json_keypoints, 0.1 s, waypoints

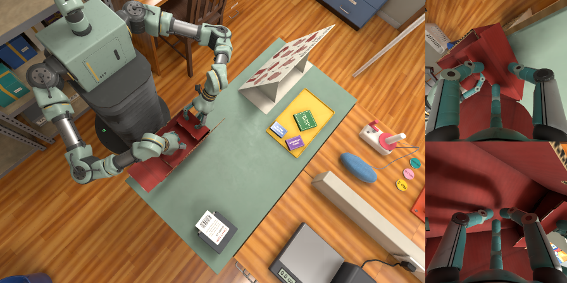R 515 -10 882, 5 47 -88, 9 88 47, 15, tips 0 -15 145, 14 8 147, -14 8 146. L 503 105 935, 0 -48 -88, 0 88 -48, 49, tips 0 33 146, 29 -17 146, -27 -16 146. Base. Camera 762 -199 1919, -13 28 -95, 73 68 10
{"right": {"points": [507.9, -66.2, 987.9, 513.0, -25.6, 873.8, 516.1, 5.0, 890.1], "thumb": [0.0, -14.6, 145.3], "index": [13.7, 8.1, 146.6], "middle": [-13.6, 7.7, 146.4]}, "left": {"points": [502.5, 163.3, 1039.9, 502.7, 135.6, 918.2, 502.6, 75.3, 951.4], "thumb": [0.0, 32.6, 146.4], "index": [28.9, -16.5, 146.4], "middle": [-27.0, -16.1, 146.3]}, "base": [0.0, 0.0, 0.000]}

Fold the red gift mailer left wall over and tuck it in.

{"right": {"points": [508.8, -65.4, 980.0, 512.0, -29.8, 863.2, 516.4, 10.7, 884.7], "thumb": [0.0, -31.5, 152.3], "index": [13.9, 8.2, 146.2], "middle": [-13.6, 7.8, 146.4]}, "left": {"points": [503.8, 149.6, 1040.4, 503.7, 135.0, 915.4, 503.6, 65.5, 946.7], "thumb": [0.0, 35.5, 146.4], "index": [30.2, -17.0, 146.3], "middle": [-33.0, -19.1, 146.3]}, "base": [0.1, 0.1, 0.001]}
